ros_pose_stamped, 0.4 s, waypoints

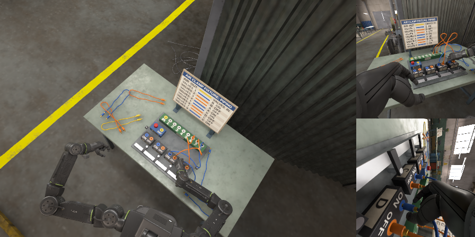R 532 -38 76, 58 -33 -74, 50 87 0, 15, tips 13 20 104, 13 58 106, 5 37 62, -8 33 56, -18 33 49. L 374 420 282, -15 -55 -82, -97 25 0, 14, tips 12 -21 104, 13 -58 105, 5 -36 62, -9 -34 55, -18 -33 50. Base. Camera 108 12 1652, 42 5 -90, 32 -94 10
right_pose: {position: {x: 0.5316, y: -0.0385, z: 0.0755}, orientation: {x: 0.239, y: 0.902, z: -0.093, w: 0.347}}
right_gripper: {position: 0.0146}
right_thumb: {thumb_x: 0.0125, thumb_y: 0.0204, thumb_z: 0.1043}
right_index: {index_x: 0.0132, index_y: 0.0585, index_z: 0.1055}
right_middle: {middle_x: 0.0050, middle_y: 0.0368, middle_z: 0.0624}
right_ring: {ring_x: -0.0084, ring_y: 0.0335, ring_z: 0.0558}
right_little: {little_x: -0.0183, little_y: 0.0334, little_z: 0.0493}
left_pose: {position: {x: 0.3736, y: 0.4201, z: 0.2820}, orientation: {x: 0.583, y: -0.755, z: 0.183, w: 0.238}}
left_gripper: {position: 0.0137}
left_thumb: {thumb_x: 0.0124, thumb_y: -0.0208, thumb_z: 0.1044}
left_index: {index_x: 0.0130, index_y: -0.0579, index_z: 0.1050}
left_middle: {middle_x: 0.0054, middle_y: -0.0364, middle_z: 0.0619}
left_ring: {ring_x: -0.0085, ring_y: -0.0339, ring_z: 0.0551}
left_little: {little_x: -0.0181, little_y: -0.0329, little_z: 0.0500}
base: {forward: 0.0000, left: 0.0000, turn_left: 0.000}

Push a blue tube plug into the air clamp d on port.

right_pose: {position: {x: 0.5355, y: -0.0419, z: 0.0726}, orientation: {x: 0.239, y: 0.902, z: -0.093, w: 0.348}}
right_gripper: {position: 0.0058}
right_thumb: {thumb_x: 0.0126, thumb_y: 0.0259, thumb_z: 0.1041}
right_index: {index_x: 0.0130, index_y: 0.0508, index_z: 0.1053}
right_middle: {middle_x: 0.0049, middle_y: 0.0369, middle_z: 0.0618}
right_ring: {ring_x: -0.0084, ring_y: 0.0335, ring_z: 0.0548}
right_little: {little_x: -0.0174, little_y: 0.0325, little_z: 0.0498}
left_pose: {position: {x: 0.3732, y: 0.4203, z: 0.2820}, orientation: {x: 0.584, y: -0.756, z: 0.179, w: 0.233}}
left_thumb: {thumb_x: 0.0122, thumb_y: -0.0207, thumb_z: 0.1041}
left_index: {index_x: 0.0128, index_y: -0.0574, index_z: 0.1047}
left_middle: {middle_x: 0.0053, middle_y: -0.0357, middle_z: 0.0612}
left_ring: {ring_x: -0.0085, ring_y: -0.0338, ring_z: 0.0545}
left_little: {little_x: -0.0179, little_y: -0.0329, little_z: 0.0501}
base: {forward: -0.0002, left: -0.0001, turn_left: 0.000}
